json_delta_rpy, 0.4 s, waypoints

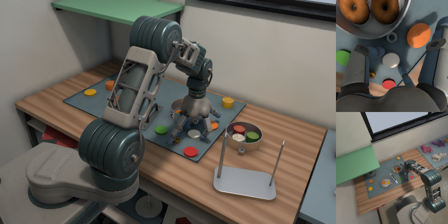R 545 -144 28, 4 -1 -100, -29 -96 0, 58, tips 0 -39 158, 124 0 138, 0 39 158, -124 0 138. Base. Camera -223 -524 667, 70 46 -55, 56 -83 2

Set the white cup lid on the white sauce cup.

{"arm": {"position": {"x": 0.3, "y": 0.2, "z": -1.9}, "rotation": {"roll": 0.0, "pitch": -0.1, "yaw": 0.0}, "grip": 0.30, "thumb": {"thumb_x": 0.0, "thumb_y": 5.9, "thumb_z": 0.0}, "index": {"index_x": 0.2, "index_y": 0.0, "index_z": 0.5}, "middle": {"middle_x": 0.0, "middle_y": -5.8, "middle_z": -0.1}, "ring": {"ring_x": -0.3, "ring_y": 0.0, "ring_z": -0.3}}}
